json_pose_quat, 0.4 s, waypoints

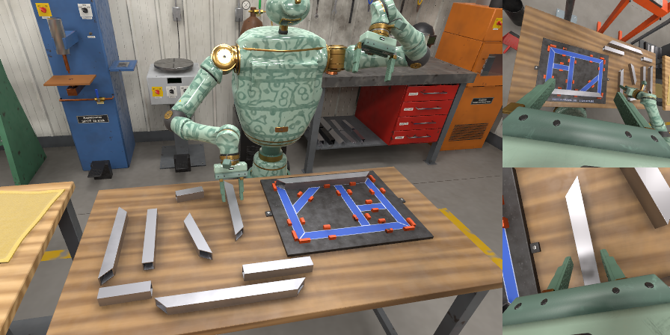R 484 -262 53, 40 2 -92, 1 -100 -1, 52. L 407 209 456, 51 -26 -82, -10 -97 24, 110. Base. Camera 1352 -378 739, -83 17 -54, 18 98 3
{"right": {"position": [0.484, -0.262, 0.053], "rotation": [0.008, -0.979, -0.006, -0.206], "gripper": 0.052}, "left": {"position": [0.407, 0.209, 0.456], "rotation": [0.130, 0.954, -0.018, 0.269], "gripper": 0.110}, "base": [0.000, 0.000, 0.000]}

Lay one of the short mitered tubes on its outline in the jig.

{"right": {"position": [0.496, -0.262, 0.026], "rotation": [0.008, -0.978, -0.006, -0.208]}, "left": {"position": [0.407, 0.210, 0.456]}}
